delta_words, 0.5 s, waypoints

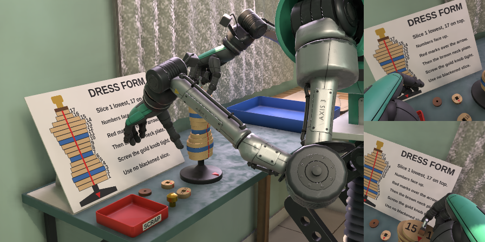R 44 255 1190, -23 92 -32, -81 1 59, 19, tips 15 22 124, 15 69 125, 7 44 67, -10 42 59, -22 41 54. L -60 323 995, 24 92 31, 79 0 -62, 96, tips 15 12 123, 21 -106 124, 4 -106 125, -13 -107 122, -28 -104 102. Camera 496, -1 27 96, 100 2 0

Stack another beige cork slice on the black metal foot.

R right 0 close 15t500506499i501494499m500500500r500500499l501500499 L right 0 close 25i495500500m502562451r502567449l507567466
